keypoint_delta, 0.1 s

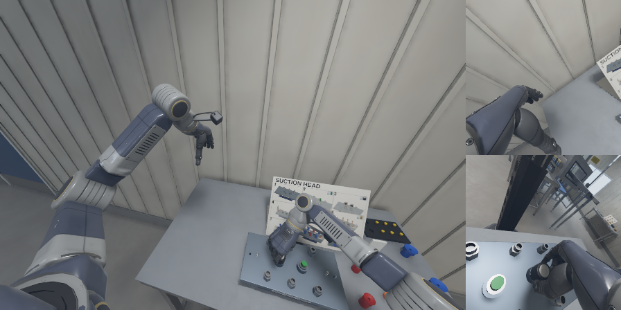R 184 651 293, 0 100 0, -81 0 -59, 21, tips 15 22 124, 15 72 126, 6 43 74, -10 40 66, -21 39 59. L -102 300 483, 0 100 0, -25 0 -97, 96, tips 15 12 123, 21 -106 124, 4 -106 125, -13 -107 122, -28 -104 102. Base. Camera 767, 0 54 84, 100 0 0

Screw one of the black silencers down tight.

R500500501487500488514500509t501517495i503482495m500500498r500500498l500500498 L500500500500500501500500501 B500500500
